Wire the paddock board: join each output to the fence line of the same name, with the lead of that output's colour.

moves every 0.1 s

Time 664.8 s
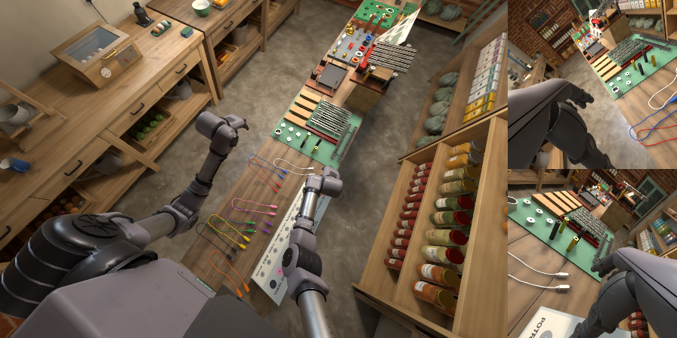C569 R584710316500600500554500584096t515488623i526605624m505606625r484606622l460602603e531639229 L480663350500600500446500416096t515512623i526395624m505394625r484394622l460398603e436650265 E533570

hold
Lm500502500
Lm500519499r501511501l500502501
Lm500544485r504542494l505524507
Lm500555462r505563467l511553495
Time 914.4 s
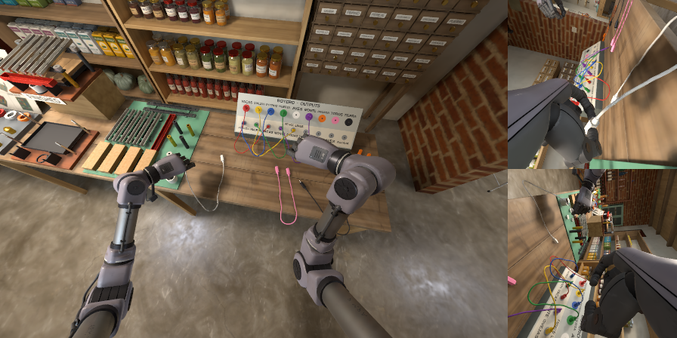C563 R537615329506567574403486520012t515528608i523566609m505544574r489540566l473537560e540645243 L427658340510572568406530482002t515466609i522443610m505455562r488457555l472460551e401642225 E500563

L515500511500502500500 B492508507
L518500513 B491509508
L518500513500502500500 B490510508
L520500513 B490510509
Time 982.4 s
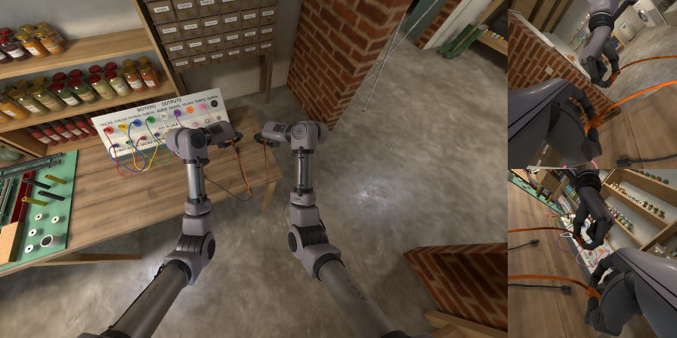C563 R508641353473594521414467539001t513535608i522558609m505545563r488542556l472540551e536632261 L478638353523593529420535451002t515466609i522443610m505455562r488457555l472460550e455636257 E500563

R509475483485503509500 L505479498485494489500
R508475483484503509500 L505478498485494489500
R508477484485503508500 L504479499486495490500
R506482488489502506500 L503483499489496492500
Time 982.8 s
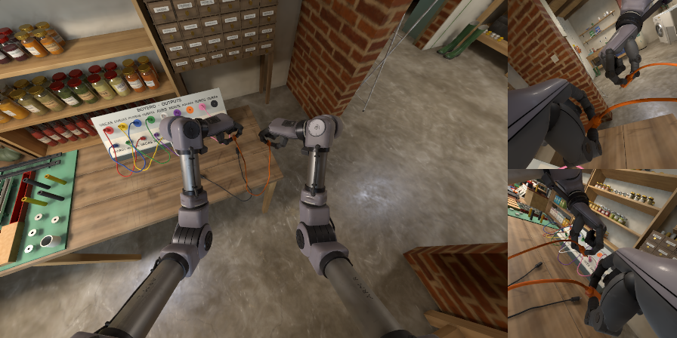C563 R511631345462593502421466551001t513535608i522558609m505545563r488542556l472540551e542632263 L480629352536593511430535438002t515466609i522443610m505455562r488457555l472460550e453632262 E500563

R504488491492501504500t506517491i499484490m500501500r500501500l500501499 L502486499491496493500
R502492494494501503500t506516491i499485490 L502490499493497494500
R502493495495501503500t505511494i499489494m500501499r500501499 L502491499495498495500
R502495497t504508496i499492496 L501495499497499498500
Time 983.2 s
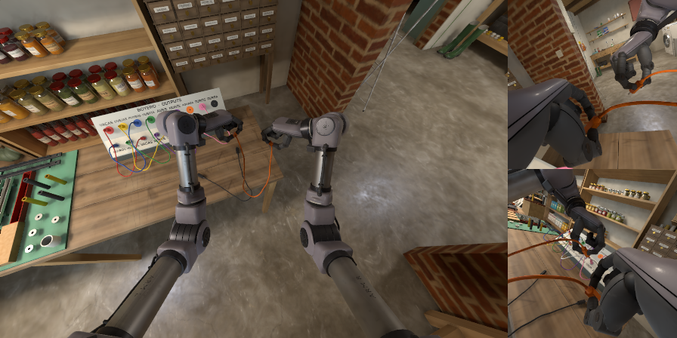C563 R512627342458591495423467555003t514534608i522558609m505546562r488543555l472541550e545631264 L481625351542590504435534432002t515466609i522443610m505455562r488457555l472460550e452631265 E500563

R501498499499500501500
Rm500499500
Rr500500501 L500500500
hold
hold
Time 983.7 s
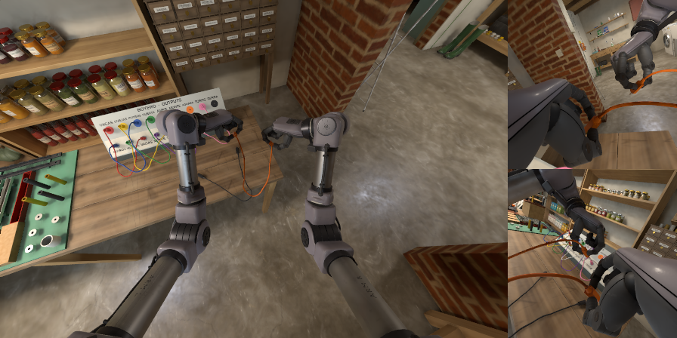C563 R512627342458590495423467555003t515534608i522558609m505545562r488543556l472541550e545631264 L481625351542591504435533431002t515466609i522443610m505455562r488457555l472460550e452630265 E500563

hold
B504501503
B514503510
B527505520
B540508530
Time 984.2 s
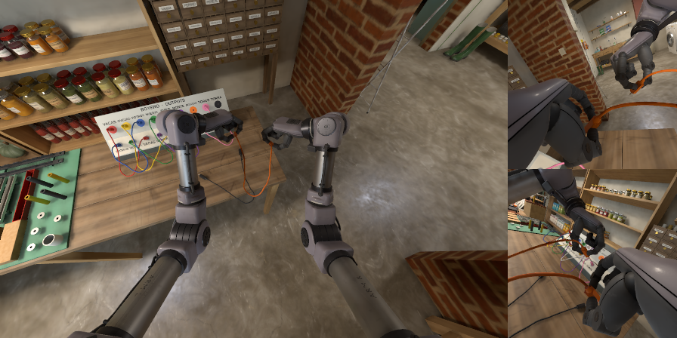C563 R513627342458590495423467555003t515534608i522558609m505545562r488543556l472541550e545631264 L481625350542591504435533431002t515466609i522443610m505455562r488457555l472460550e452630265 E500563

B550511539
B557513544
B559514545
B557513543
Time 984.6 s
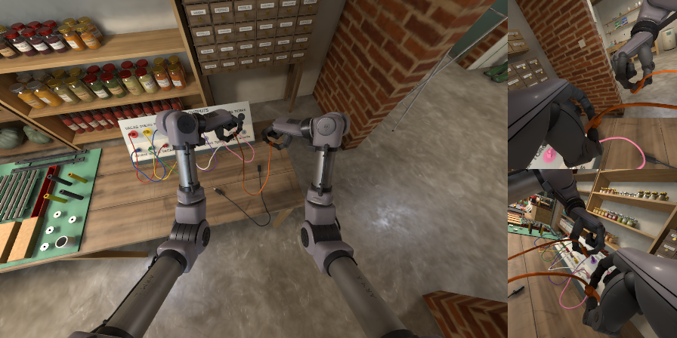C563 R512627342458590495423467555003t515534608i522558609m505545562r488543556l472541550e545631264 L481625351542591504435533431002t515466609i522443610m505455562r488457555l472460550e452630265 E500563

B551511539
B541509532
B529506523
B516503513
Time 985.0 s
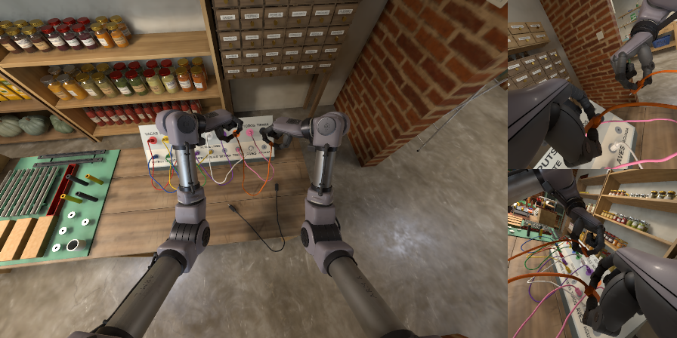C563 R512627342458590495423467555003t515534608i522558609m505545562r488543556l472541550e545631263 L481625351542591504435533432002t515466609i522443610m505455562r488457555l472460550e452630265 E500563

hold
hold
hold
hold
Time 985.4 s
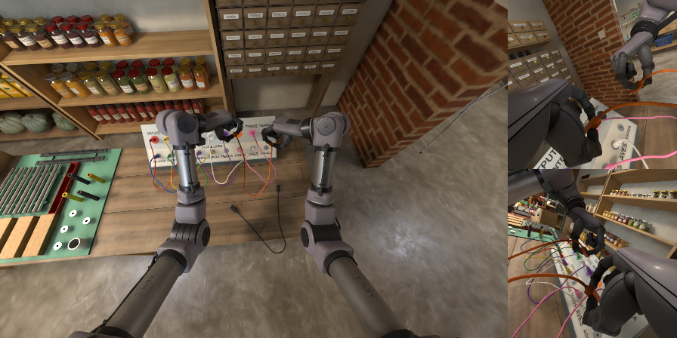C563 R512627342458590495423467555003t515534608i522558609m505545562r488543556l472541550e545631264 L481625351542591504435533431002t515466609i522443610m505455562r488457555l472460550e452630265 E500563

hold
hold
hold
hold
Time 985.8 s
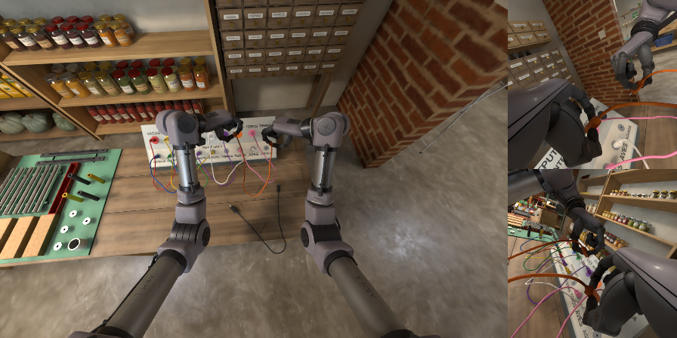C563 R512627342458590495423467555003t515534608i522558609m505545562r488543556l472541550e545631264 L481625351542591504435533431002t515466609i522443610m505455562r488457555l472460550e452630265 E500563

hold
R501513507496499501500 L501509506499501499500
R502526514493499502500 L502519513497502498500
R502531520494499502500 L503528521495503497500
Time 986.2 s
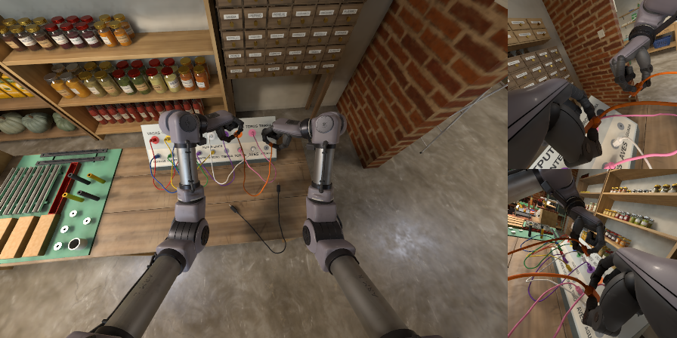C563 R513633345456589489423469556003t515534608i522558609m505545562r488543556l472541550e547630265 L482629353544590501435533432002t515466609i522443610m505455562r488457555l472460550e451629266 E500563

R501530522497500501500t502511495i499491495m500500501 L503531524495503497500t503488494i499511494r500500501
R499530521t503513493i499489493 L501530522496502497500t503486493i499513492
R499530517500500500500t503515492i499487492 L500525519498501498500t504484491i499515490
R499526510500500500500t504517491i499486491 L499518515t505482490i499516489
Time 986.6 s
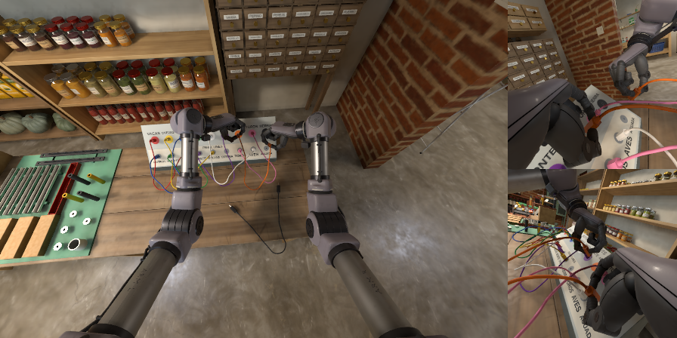C563 R513646353455588486423470556002t515534608i522558609m505545563r488543556l472541550e548626270 L483641362547588494433531432002t515466609i522444610m505455562r488457556l472460550e448624272 E500563

R500522505t504519490i499484490 L499514512t505480489i499518488
R500520501t505520489i499483489 L500508507t505479488i499519487
R500518499t504515492i499487492 Lt505481489i499517488
R500511499t504510495i499491495m500501499r500500499 L500500500t505486493i499513492r500500499
